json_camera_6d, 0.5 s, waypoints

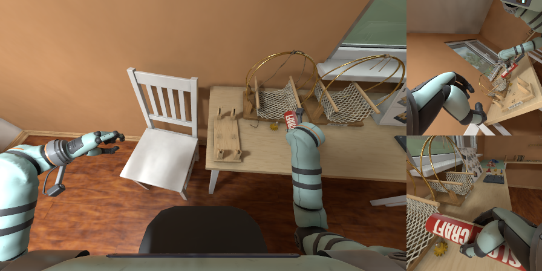R 377 -15 587, -5 -17 98, 98 20 9, 39, tips 12 12 104, 17 64 105, 3 62 105. L -234 23 412, 59 5 80, -64 63 44, 15, tips 14 -20 91, 14 -59 92, 5 -36 62. Base. Head 0 50. Camera 1358, 0 -54 -84
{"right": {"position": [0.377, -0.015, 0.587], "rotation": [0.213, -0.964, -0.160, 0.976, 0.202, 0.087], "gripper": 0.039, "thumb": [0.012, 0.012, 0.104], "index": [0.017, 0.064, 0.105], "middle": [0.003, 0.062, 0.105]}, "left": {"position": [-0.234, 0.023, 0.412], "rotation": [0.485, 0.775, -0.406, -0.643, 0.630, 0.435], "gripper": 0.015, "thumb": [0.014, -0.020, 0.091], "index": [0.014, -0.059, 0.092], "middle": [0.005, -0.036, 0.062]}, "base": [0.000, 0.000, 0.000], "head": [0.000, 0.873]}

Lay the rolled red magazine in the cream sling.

{"right": {"position": [0.332, -0.057, 0.621], "rotation": [0.238, -0.957, -0.164, 0.969, 0.224, 0.101], "gripper": 0.024, "thumb": [0.014, 0.029, 0.102], "index": [0.017, 0.053, 0.103], "middle": [0.003, 0.055, 0.103]}, "left": {"position": [-0.236, 0.023, 0.413], "rotation": [0.485, 0.774, -0.407, -0.642, 0.631, 0.436], "gripper": 0.015, "thumb": [0.014, -0.020, 0.090], "index": [0.014, -0.059, 0.092], "middle": [0.005, -0.036, 0.063]}, "base": [0.000, 0.000, 0.000], "head": [0.000, 0.873]}
